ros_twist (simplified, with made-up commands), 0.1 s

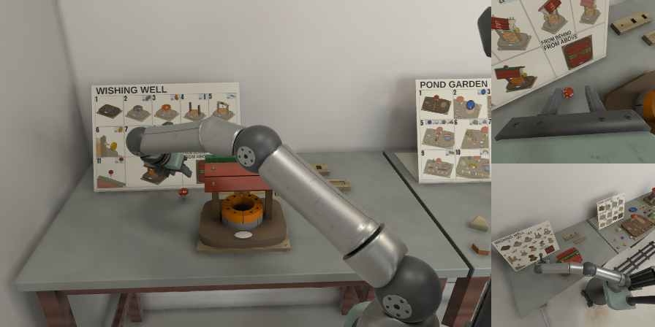R 719 -243 1015, -1 -66 -75, -99 -9 9, 47. Camera 71 585 1611, 40 -78 -48, -89 -45 -1

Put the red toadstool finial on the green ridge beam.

twist: {linear: {x: 0.035, y: -0.001, z: -0.087}, angular: {x: -0.12, y: -0.22, z: -0.27}}
gripper: {position: 0.047}
